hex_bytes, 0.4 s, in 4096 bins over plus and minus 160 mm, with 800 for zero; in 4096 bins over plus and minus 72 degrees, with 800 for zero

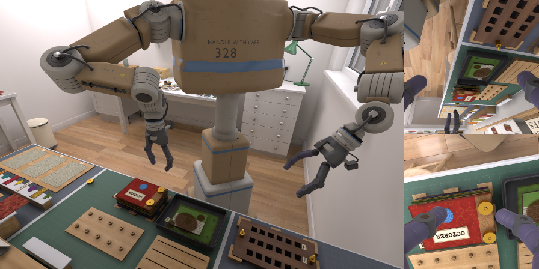R -146 419 547, 1 100 -1, 82 -1 -57, 50, tips 0 -34 146, 0 33 146. L 268 365 418, -57 82 5, -9 0 -100, 95, tips 0 56 146, 0 -55 147. Base. Camera 560, 1 48 88, 100 -1 0

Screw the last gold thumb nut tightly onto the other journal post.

81E7E17C080080080098F8008008008008008008008008008008008003F0800800800800800800800800800
